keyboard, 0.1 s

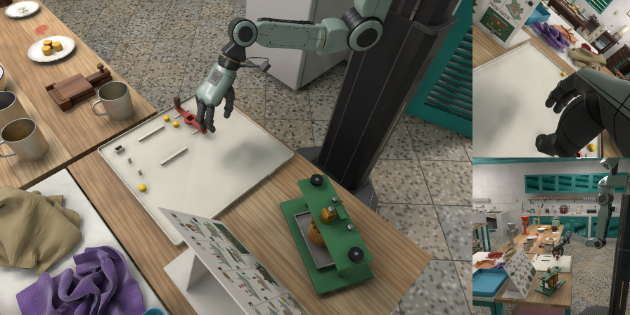R -56 717 705, 0 100 -1, -69 -1 -72, 52, tips 20 21 148, 31 92 150, 8 92 150, -13 48 80. Base. Camera 823, 0 79 61, 100 0 0

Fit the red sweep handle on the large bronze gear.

> a20 f5 w19 q4
